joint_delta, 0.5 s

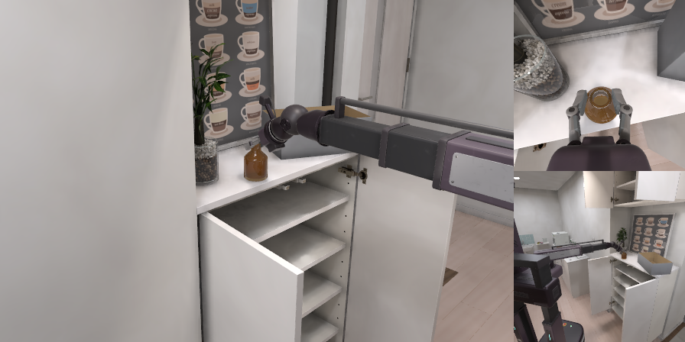R joints 47 102 144 -11 -33 13, 636 -669 95, 49 -69 -54, -81 -58 0, 36. Torso joints 826. Camera 634 598 483, 0 -94 -34, -100 0 1

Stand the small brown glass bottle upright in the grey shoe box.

R500500500501499499464 T502
